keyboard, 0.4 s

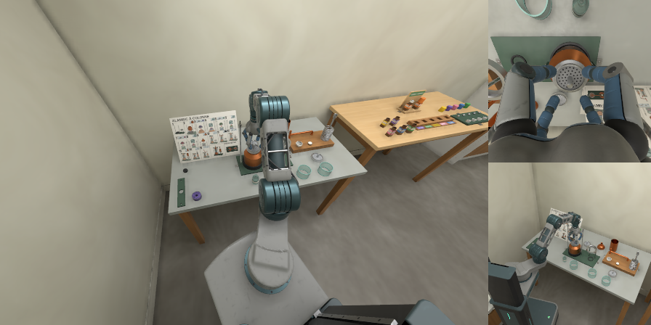R 60 646 735, 0 100 1, -85 0 53, 69, tips 0 -45 158, 43 0 158, 0 43 158, -43 0 158. Base. Camera 837, 0 75 67, 100 0 0

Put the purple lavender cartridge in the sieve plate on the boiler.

> d5 r30 s50 z15
